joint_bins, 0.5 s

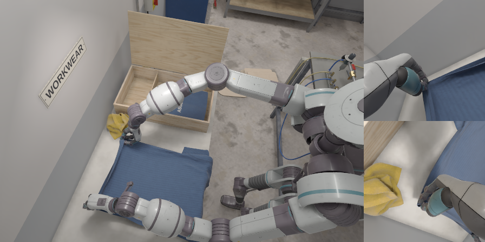R joints 99 16 -117 54 -69 50 30, 940 -70 963, 76 19 -62, -64 13 -76, 0, tips 22 55 151, 37 65 154, 6 66 153. L joints 48 15 -10 72 6 -53 14, 943 315 967, 34 5 -94, -93 -12 -34, 0, tips 21 -55 151, 29 -70 154, 5 -68 153. Torso joints 558. Base. Camera 554 498 2146, 5 -54 -84, -98 -19 6

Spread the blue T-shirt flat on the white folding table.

130 130 127 133 126 126 132 0 128 128 128 128 128 128 128 128 128 126 129 128 132 128 126 128 0 128 128 128 128 128 128 128 128 128 128 187 128 128
